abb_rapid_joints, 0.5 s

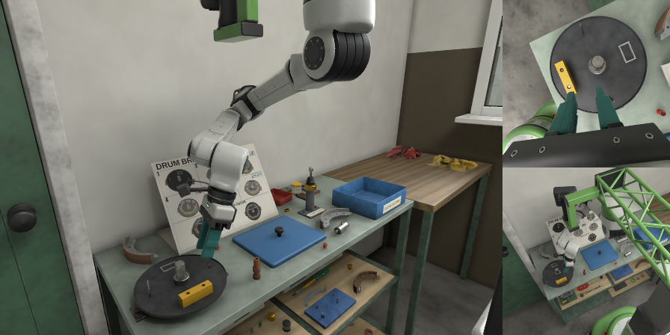R joints 11 74 -122 131 -141 66 56, 478 271 925, 7 35 -94, 98 -22 0, 32. Torso joints 561. Base. Camera -78 554 1313, 76 -59 -29, -62 -78 -3
MoveAbsJ [10.8,73.7,-121.7,131.0,-140.9,66.1,56.3], vmax, fine, tool0;
g_MoveTo 31.5;
Set_torso [560.5];
Set_base [0.0,0.0,0.0];

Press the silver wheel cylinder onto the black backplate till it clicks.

MoveAbsJ [30.9,72.1,-125.1,139.4,-147.1,78.0,76.6], vmax, fine, tool0;
